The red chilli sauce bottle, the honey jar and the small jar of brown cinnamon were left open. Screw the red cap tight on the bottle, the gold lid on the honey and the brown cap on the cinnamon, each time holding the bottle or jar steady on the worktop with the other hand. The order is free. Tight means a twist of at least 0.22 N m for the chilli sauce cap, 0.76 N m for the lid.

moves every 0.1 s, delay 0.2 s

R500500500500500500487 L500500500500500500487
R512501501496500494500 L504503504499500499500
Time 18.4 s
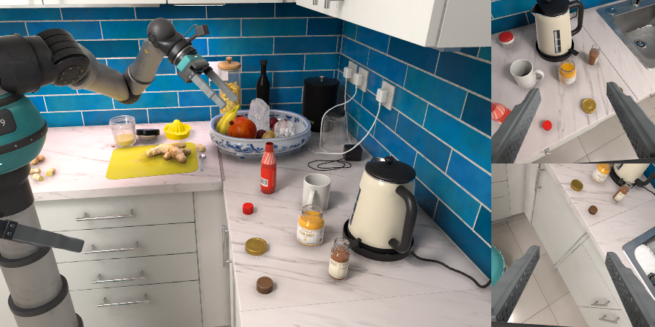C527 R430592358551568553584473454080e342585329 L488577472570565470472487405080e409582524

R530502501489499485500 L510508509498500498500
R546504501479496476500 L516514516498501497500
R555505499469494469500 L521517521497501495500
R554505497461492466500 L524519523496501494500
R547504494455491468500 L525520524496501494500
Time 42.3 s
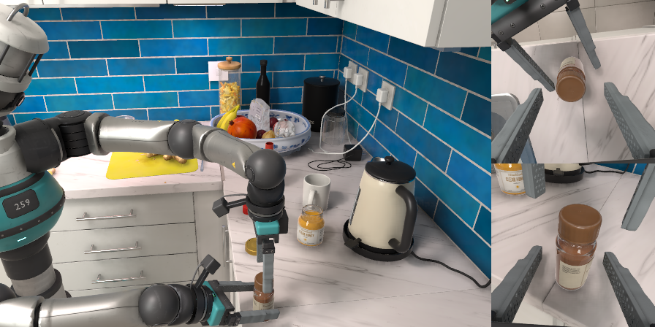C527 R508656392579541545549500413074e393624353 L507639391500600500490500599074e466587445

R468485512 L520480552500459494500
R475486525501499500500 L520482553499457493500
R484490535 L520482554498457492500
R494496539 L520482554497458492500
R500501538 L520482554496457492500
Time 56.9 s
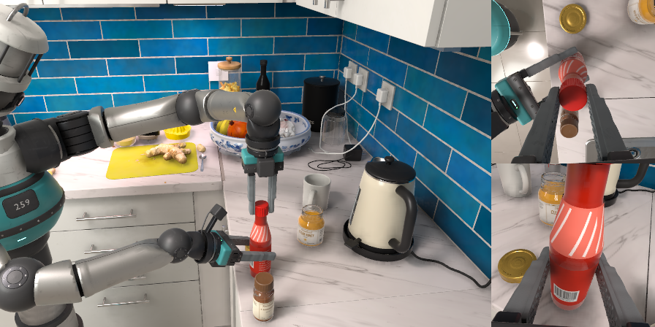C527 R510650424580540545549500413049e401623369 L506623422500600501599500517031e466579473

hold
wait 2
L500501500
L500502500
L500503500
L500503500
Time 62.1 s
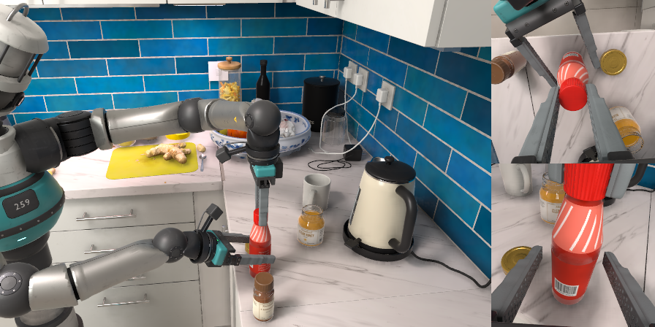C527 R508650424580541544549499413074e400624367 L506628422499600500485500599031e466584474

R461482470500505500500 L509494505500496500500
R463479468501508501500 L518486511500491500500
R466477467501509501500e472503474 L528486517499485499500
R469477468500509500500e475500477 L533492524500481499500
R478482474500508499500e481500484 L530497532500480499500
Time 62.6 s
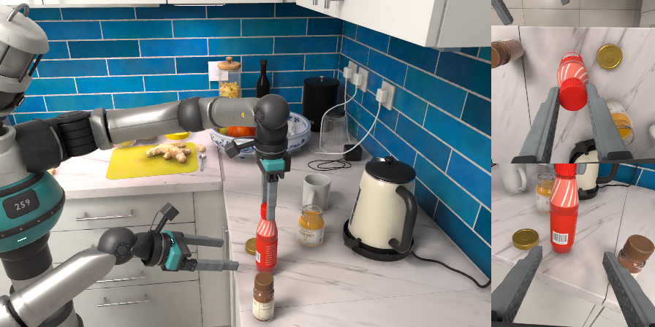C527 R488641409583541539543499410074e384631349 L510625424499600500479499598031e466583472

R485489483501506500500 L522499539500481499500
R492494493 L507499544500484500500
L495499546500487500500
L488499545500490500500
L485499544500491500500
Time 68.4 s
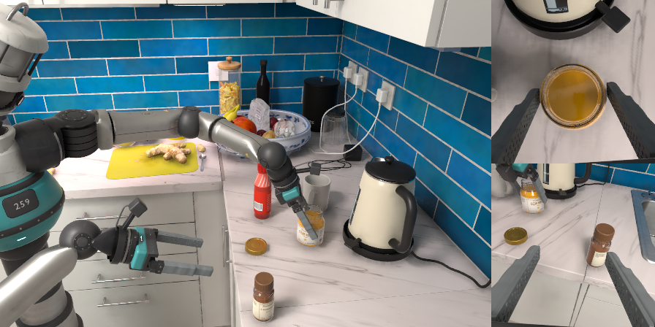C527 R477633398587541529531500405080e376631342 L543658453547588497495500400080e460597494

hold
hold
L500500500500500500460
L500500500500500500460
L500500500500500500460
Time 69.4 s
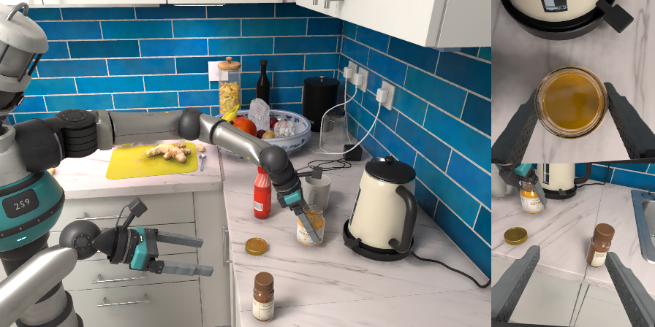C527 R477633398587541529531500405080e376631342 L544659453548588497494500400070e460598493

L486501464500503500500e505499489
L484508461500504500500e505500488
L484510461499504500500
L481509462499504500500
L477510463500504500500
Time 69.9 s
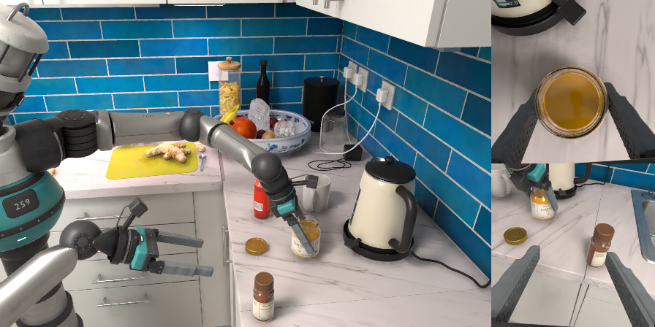C527 R477633397587541529531500405080e376631342 L538659438547588495489501401070e462598489

L471508467500505501500
L465503473500506501500
L462496481500507502500
L463490488500506502500
L472491493500504500500
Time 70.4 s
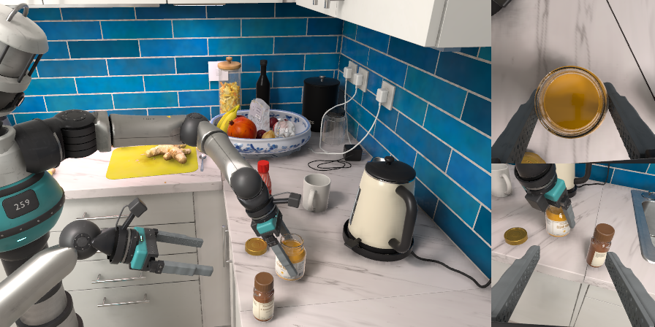C527 R477633398587541529531500405080e376632342 L527659422548587492482500402070e464599485

L481498496500503500500
L491505499
L497507500
L499505500
hold
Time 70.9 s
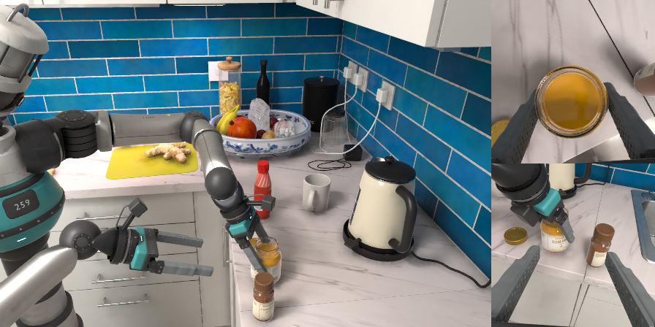C527 R477633397587541529531500405080e376632342 L512658417546588488474500403070e463598488

hold
L500499500500500500500
hold
hold
hold
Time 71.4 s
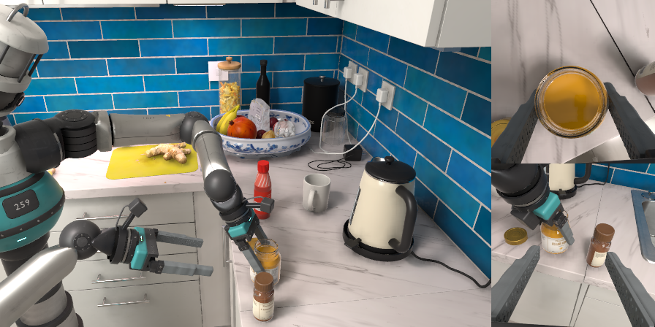C527 R477633398587541529531500405080e376632342 L512659417547588488474500403070e462599488

hold
hold
hold
hold
L500499500500500500510
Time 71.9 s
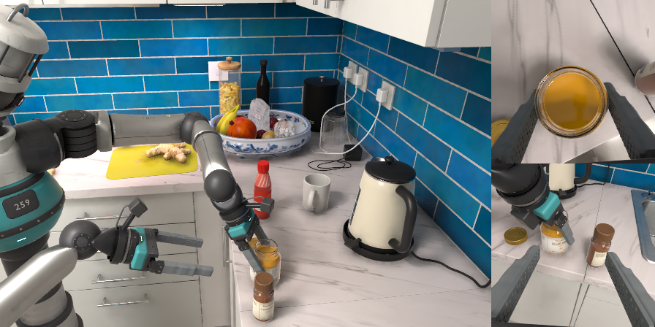C527 R477633398587541529531500405080e376632342 L512659417546588488474500403070e462599488

L500500500
hold
hold
hold
R504503504 L495492501
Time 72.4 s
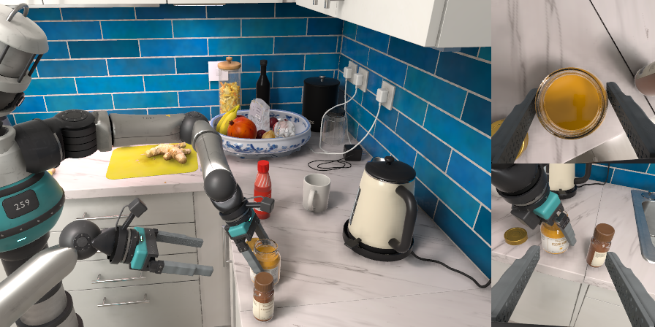C527 R477633398587541529531500405080e376632342 L512659417547588487474500403080e463599488

R510508509 L487479503
R516514516 L479465506499499502500
R520518520 L473457508498497505500
R524520523 L466454509495493512500
R525521524 L459457510492487521500
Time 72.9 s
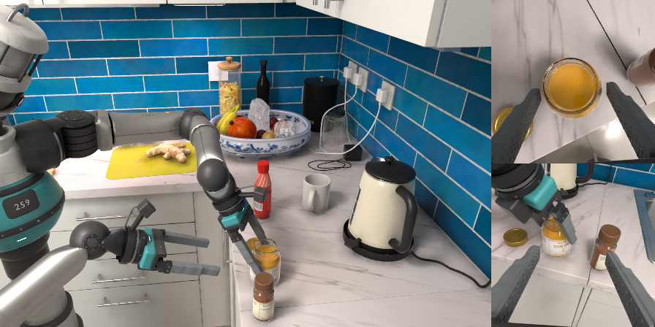C527 R481636401587541529532500405080e379633345 L507651418546588487474499403080e461596491

R522519522 L455464512490480529500
R518516518499500500500 L455471513490474534500
R513511512 L468483516493467533500
R507506506 L486497520499460529500
R503503502 L506514523504455522500
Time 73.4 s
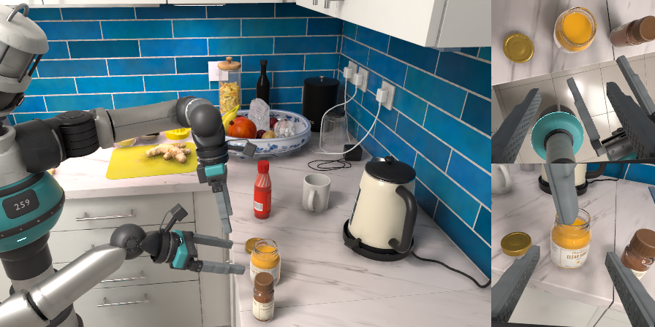C527 R493645412587541529531500405080e387636359 L488631423518597483501483402080e459590497

L524528525508453512500e499503500
L535536526511454505500e500503498
L540538524511457500500
L537535521510463497500
L531528518508470496500
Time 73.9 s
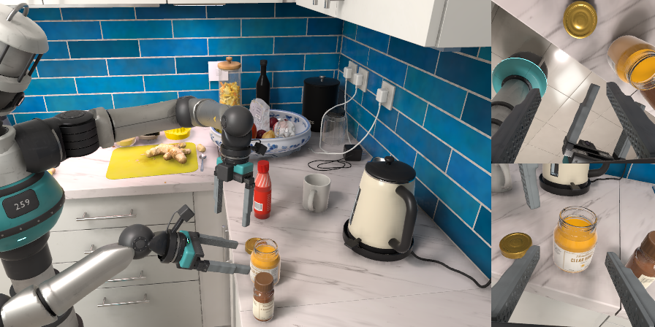C527 R495648414587541528531499405080e389637361 L489636435493599488575498434080e458591498

L520518511505480497500
hold
L502501501
L500500500
hold
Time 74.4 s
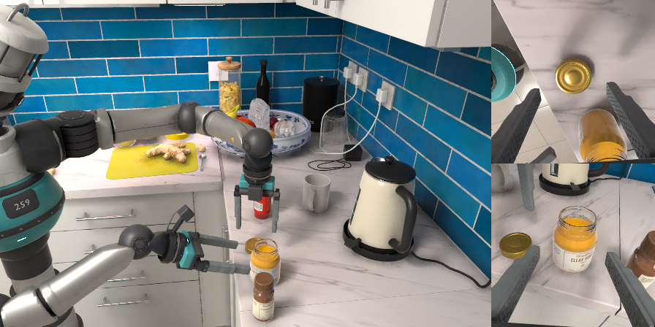C527 R495648414587541528531500405080e389637361 L504651444499600500599501483080e460594495

Re502494494
Re504487489
Re505483487
Re505484488
hold
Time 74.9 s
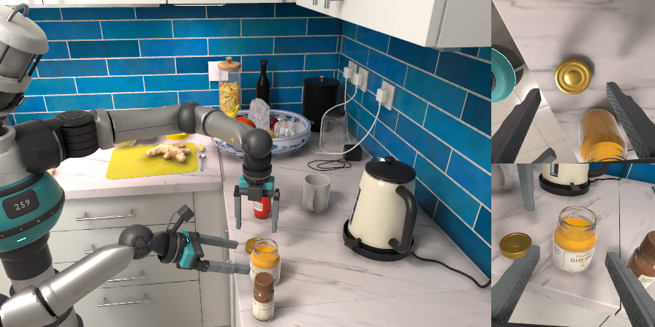C527 R495648414587541528531499405080e390634359 L504651444500600500598500483080e460594495

hold
hold
R513511503500499499500 L500513500
R526522506 L500526500500500499500
R533523510 L500529501
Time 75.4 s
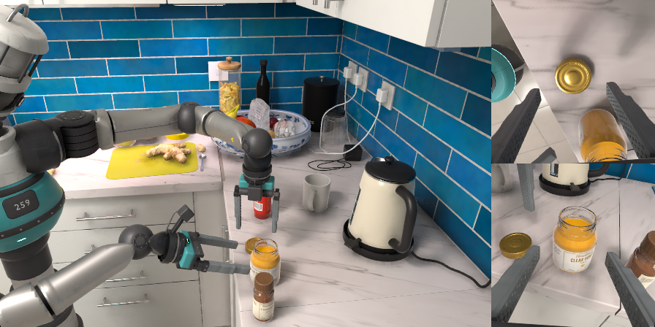C527 R495648414587541528531500405080e391630356 L504651444500600500598500483080e460594495

R533515511 L500524501
R526508509 L500519500
R518505506 L500515500
R510502503 L500508499
hold
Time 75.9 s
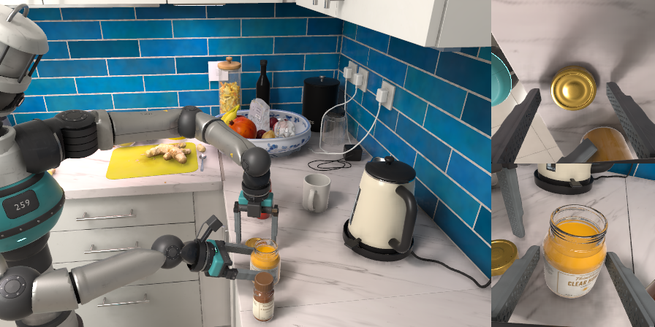C527 R511657419587540529532500405080e400627370 L504664444500600500598500483080e460597495

L500500500
hold
R500500500500500500460 L500500500501500500460
R500500500500500500460 L500500500501500500460
R500500500500500500460 L500500500500500500460
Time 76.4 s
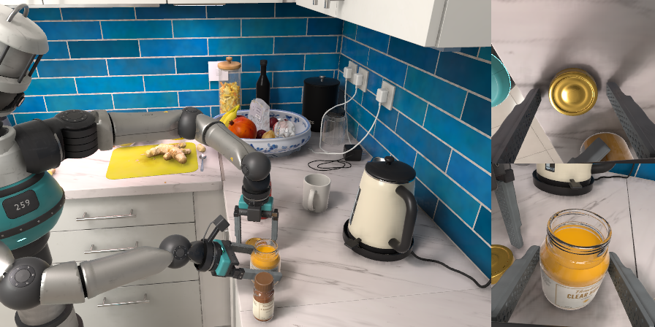C527 R513657419587540529532500405078e401626372 L504666444500600500598500483078e460598495

R500500500500500500490 L500500501500500500460
R500500500500500500490 L500500500500500500490
R500500500500500500490 L500500500500500500490
L500497500500500500490
L500484500
L500469499500499500500
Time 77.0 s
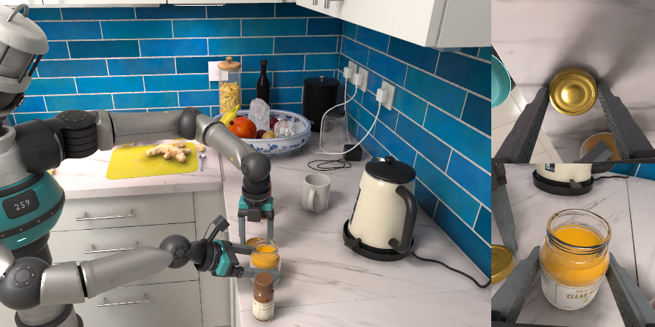C527 R513657419587540529532500405070e401626372 L504666444500600500598500483059e460598495

L501454500500496500500
L502446500500493500500
Re499500500 L503444496500490501500e504482492
L504447489500489501500
L506462472500488500500
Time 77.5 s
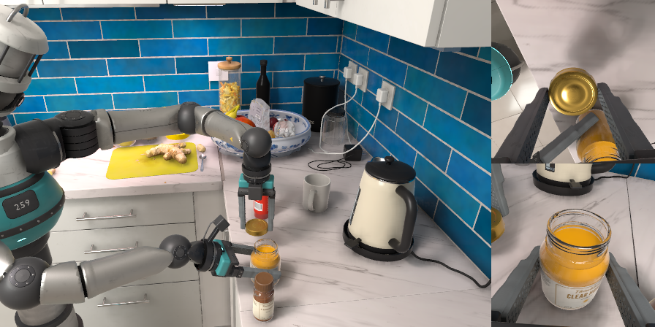C527 R513657419587540529532500405070e401626372 L504650444501600500599499487059e460593495

L508481456500488500500
L508498446500489500500
L507508446500490500500
L506511455500492500500
L505509466500495499500
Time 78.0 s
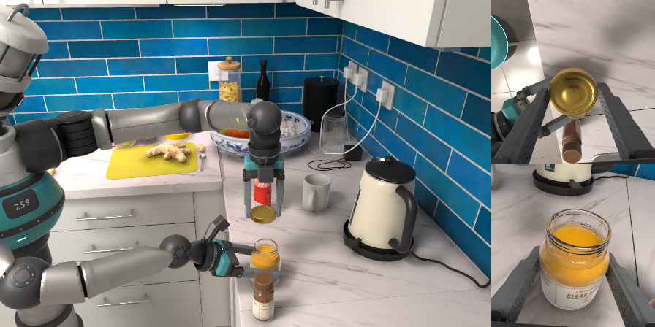C527 R513657419587540529532500405070e401626373 L508631427500600500600500510059e466587477

L502505481
hold
hold
hold
L500503507
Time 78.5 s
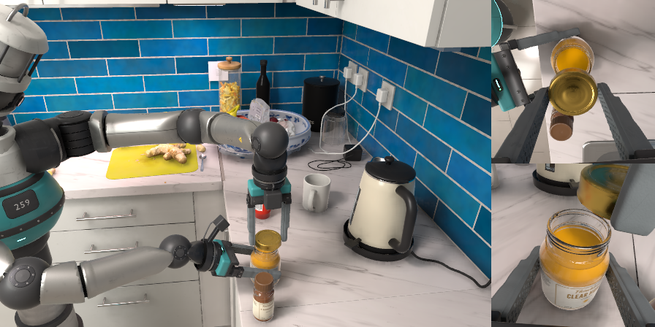C527 R513657419587540529532500405070e401626373 L510635412501600501598499518059e468588463

L499507514
L499509515
L498510511
L499510505
L500510501500499500500
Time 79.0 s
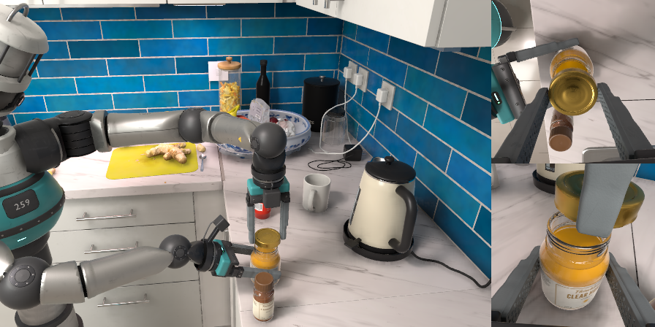C527 R513657419587540529532500405070e401626372 L509637416501600500598499518059e467589468

L500510500
L500508501
L500504501
hold
hold
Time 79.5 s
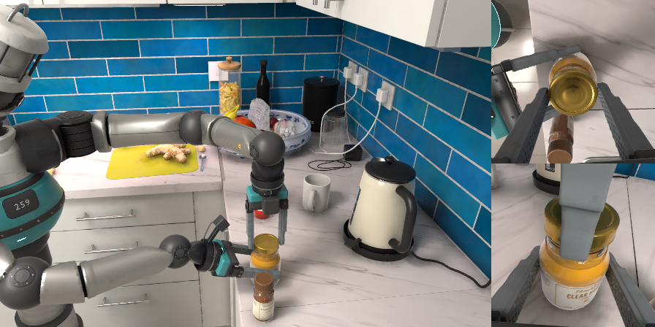C527 R513657419587540529532500405070e401626372 L509642417501600500598499518059e467591470

hold
L500501499
L500503499
L500504500
L500503501500503500500
L501503500500514500500
